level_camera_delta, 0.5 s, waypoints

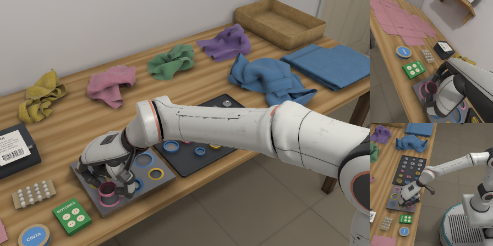R -178 708 562, 0 100 -1, -92 1 40, 23, tips 23 36 155, 24 97 157, 9 64 89, -15 61 80, -31 59 72. Camera 1529, 1 65 76, 100 -2 0

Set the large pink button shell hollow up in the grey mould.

R499501499500500501485t500505499i501495499m500499500r500500500l501500500
